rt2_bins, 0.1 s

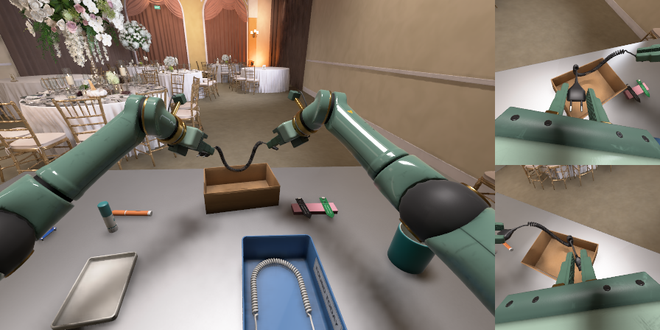R 799 -112 202, 59 48 -65, 64 -77 1, 13. L 762 96 203, 64 -41 -65, -54 -84 0, 34. Base. Camera 200 -4 452, 88 -4 -48, -5 -100 0

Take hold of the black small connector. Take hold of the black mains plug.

0 127 128 120 128 128 128 254 128 128 120 128 128 128 255 128 128 128
